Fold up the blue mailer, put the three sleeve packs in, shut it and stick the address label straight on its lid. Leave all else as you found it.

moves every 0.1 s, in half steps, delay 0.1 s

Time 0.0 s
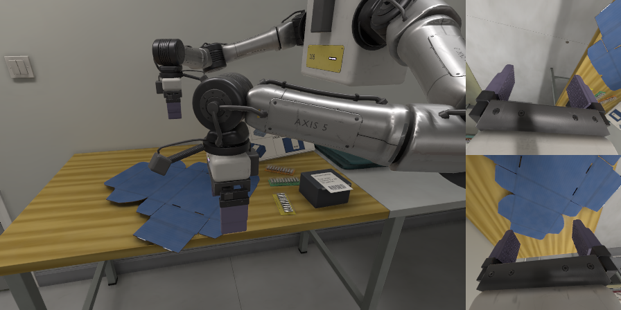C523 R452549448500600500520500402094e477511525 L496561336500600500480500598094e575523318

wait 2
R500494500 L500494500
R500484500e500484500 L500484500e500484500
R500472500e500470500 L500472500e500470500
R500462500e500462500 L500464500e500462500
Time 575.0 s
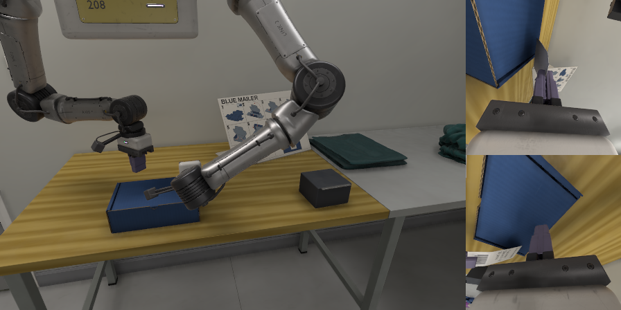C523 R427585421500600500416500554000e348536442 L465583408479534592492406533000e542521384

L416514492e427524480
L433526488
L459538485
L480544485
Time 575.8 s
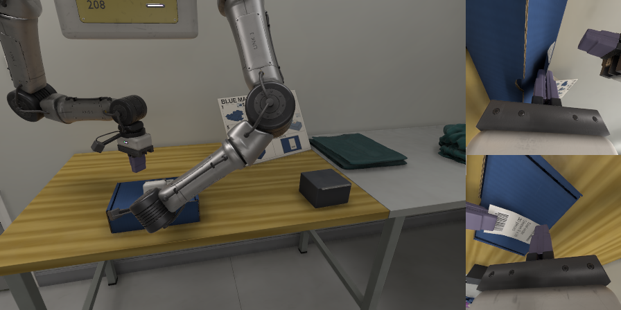C523 R427585421500600500416500554000e348536442 L446595404479534592492406533000e518530381

hold
hold
hold
R524512504
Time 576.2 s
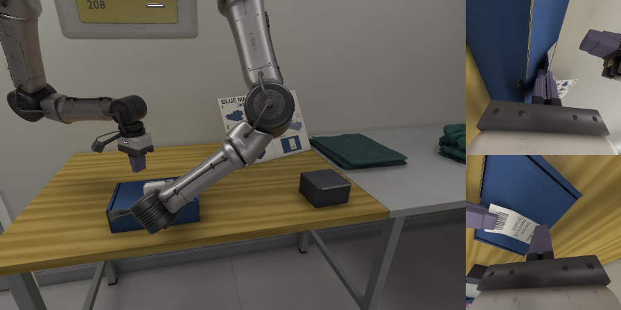C523 R427585421500600500416500554000e348536442 L446595404479534592492406533000e518531382

R549526506
R565534506
R561538504
R542540504500498500500
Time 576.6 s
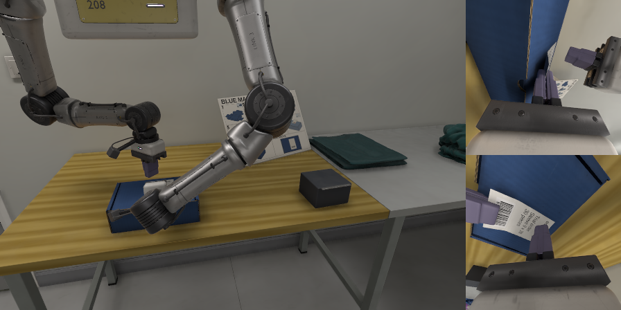C523 R437591422500600500416500554000e357539442 L446595404479534592492406533000e518530381

R520540502
R506534501500500500500
R500526500 L500500500500502500513
R500518500
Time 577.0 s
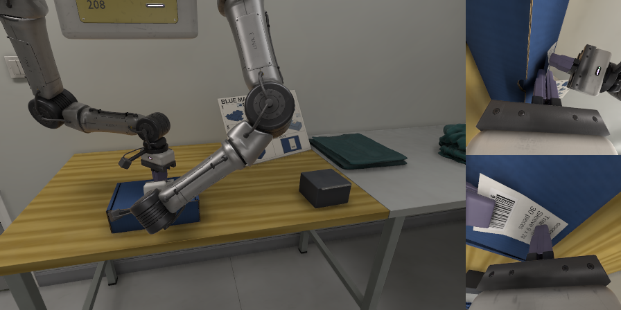C523 R442597422500600500416500554000e363541441 L446595404479534592493406533000e518530382

L500498500500500500500
hold
hold
hold
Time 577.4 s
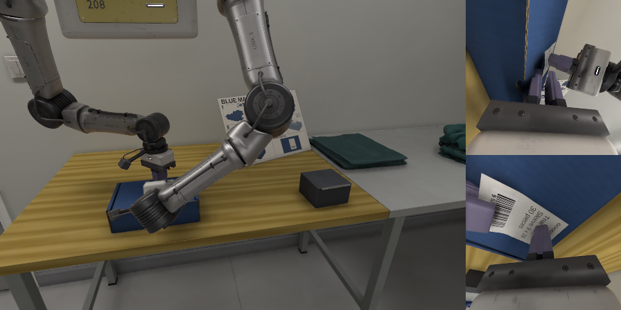C523 R442598422500600501416500554000e363541440 L446595404480534592493406533012e518530382

hold
L502498496
L503496497
hold
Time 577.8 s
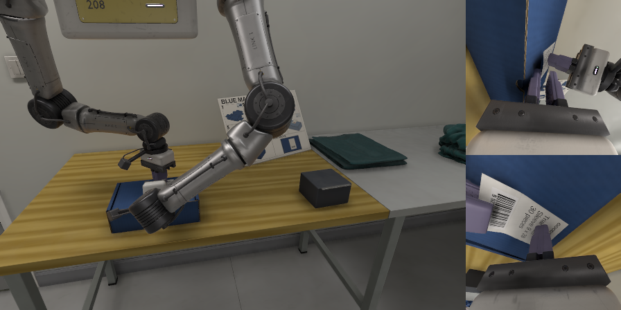C523 R442598422501600501416500554000e363541440 L445594404479534592493406533013e518530381

hold
L503498500
hold
L503498497
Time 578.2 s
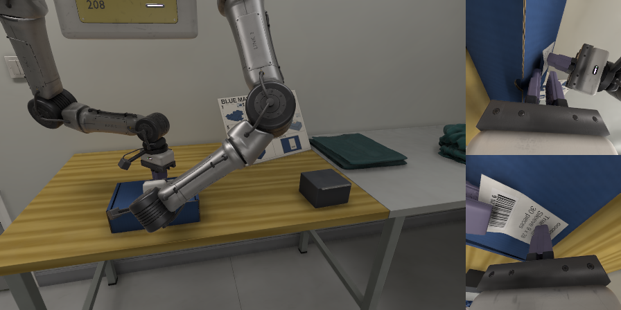C523 R442598422500600501416500554000e363541440 L446594404479534592493406533013e518530381

L506492482
R499514498 L512484464500500500540
R500500497 L517480455500500500540e508480475
R502484490 L525480458500500500540
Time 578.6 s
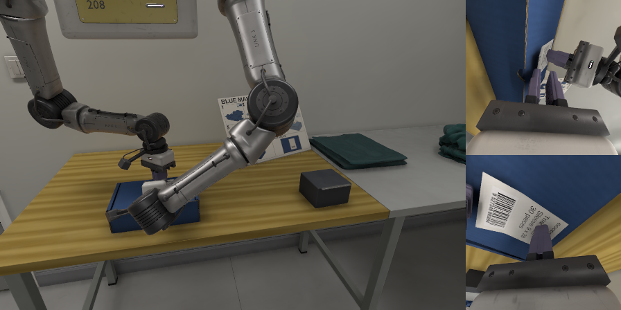C523 R442598422500600501416500554000e363541440 L447592399479534592493406533013e519529380

R505482478 L549476465500500500540
R506494469 L572472471500500500539
R510502465 L590472477
R508506465 L591472479e572462502
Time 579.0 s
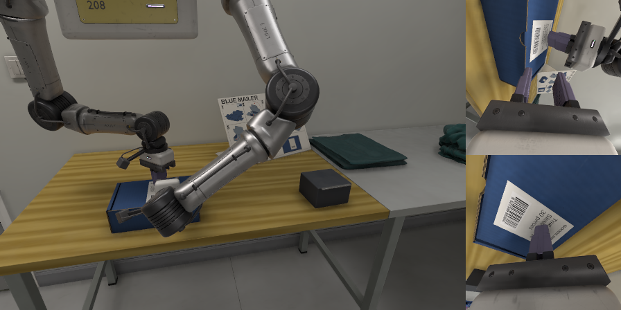C523 R443595417500600500416500554000e364542439 L459586391479535592493406534044e527523377

R504518476 L585474484e562462503
R502528490 L571478485e551470505
R500522500 L540488492
R500518500
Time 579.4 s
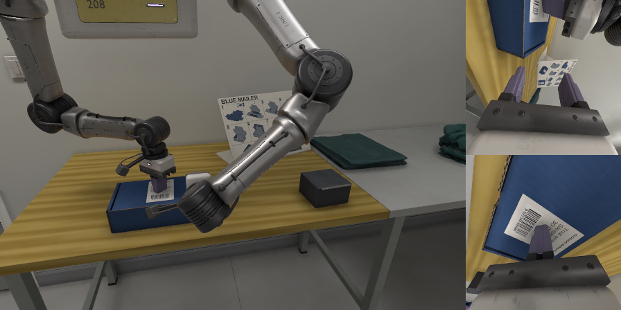C523 R444598413500600501416500554000e366543435 L476581387479535592493406534060e542516378

hold
hold
hold
R500500497
R502484490
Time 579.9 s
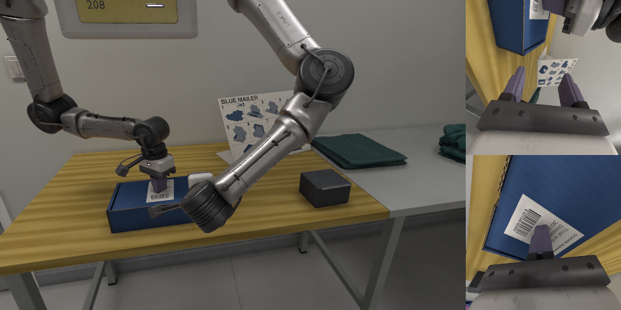C523 R444598413501600501416500554000e366543435 L477581387479534592493406534060e542515378

R505482478
R507494468
R508502465
R507506468
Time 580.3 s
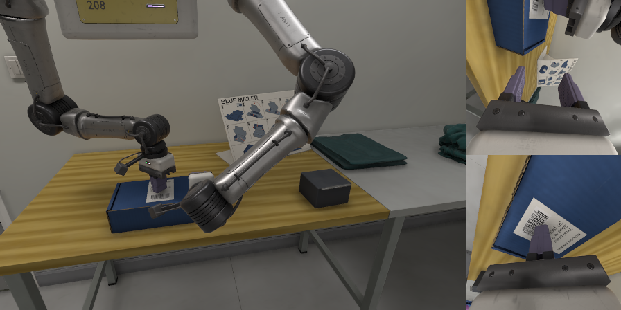C523 R445596409500600500416500554000e367544433 L477581388479534592493406534060e543515378

R505518478
R502528490
R500522497
hold
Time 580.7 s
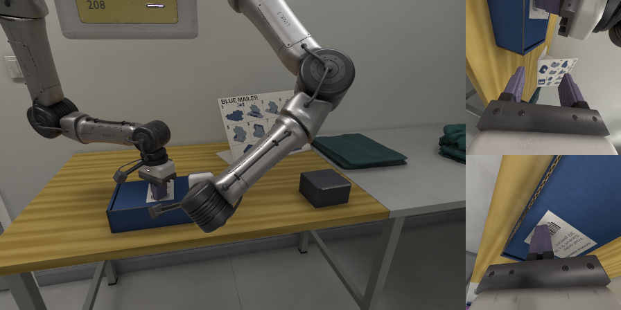C523 R446598404500600500416500554000e369545430 L477581387479534592493406534060e543515378

hold
hold
R499494498e502498509
R496470501497500503540
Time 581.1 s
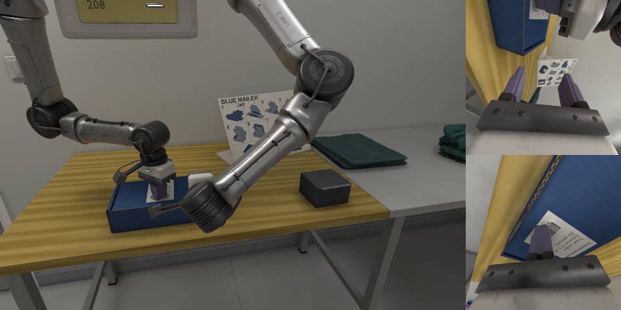C523 R446598404500600501416500554000e369545429 L477581388479534592493406534060e542515378

R486446509498500501540
R474434516498500501540
R461428522500500500540
R455426524500500500540
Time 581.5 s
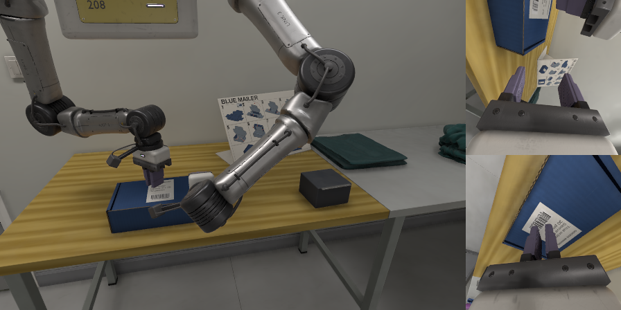C523 R442586406500600500416500554015e366544432 L477581388479534592493406534060e543515378

R457432523500500500540
R466444518500500500540
R481468511500500500532
R493490504
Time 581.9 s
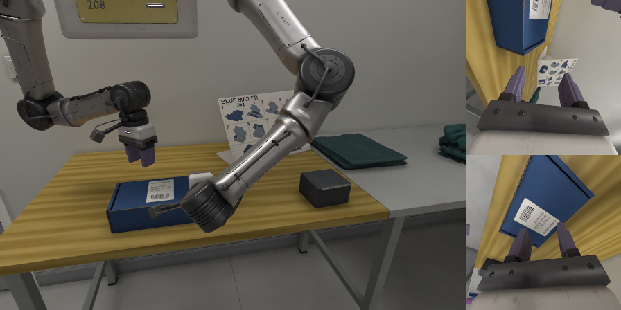C523 R434573411500600500416500554051e358541436 L477581388479534592493406534060e542515378

hold
hold
L500500500
hold
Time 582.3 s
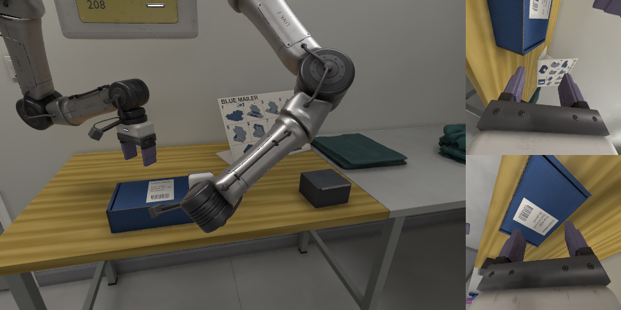C523 R433572411500600500416500554070e357541437 L477581388479534592493406534060e542515378

hold
hold
hold
hold
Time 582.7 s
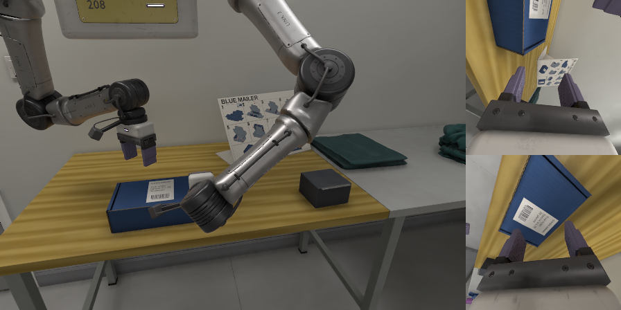C523 R433572411500600500416500554070e357541437 L477581388480534592493406534060e543515378

hold
hold
hold
hold
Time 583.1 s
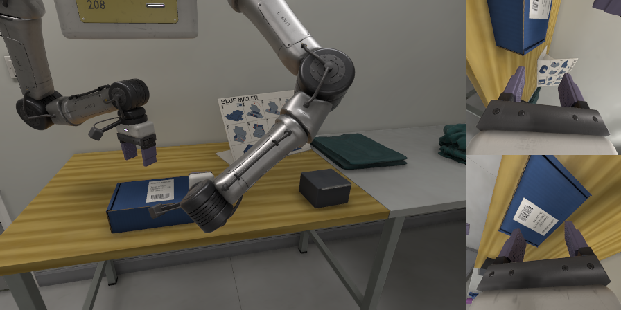C523 R433572411500600500416500554070e357541437 L477581388480534592493406534060e543515378

done
